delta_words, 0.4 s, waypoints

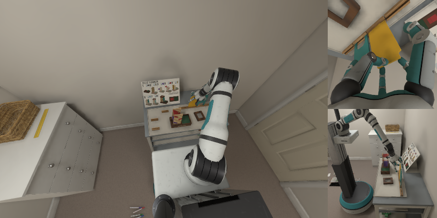R 331 860 737, -6 91 40, -14 -41 90, 62, tips 0 11 131, 76 -25 146, 31 43 147, -31 43 147, -76 -24 147. Base. Camera 1050, 0 82 58, 100 0 0

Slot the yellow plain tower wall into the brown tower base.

R left 1 down 12 away 5 tipaway 0 open 1t500500500m500500500r500500500l500500500 B500500500
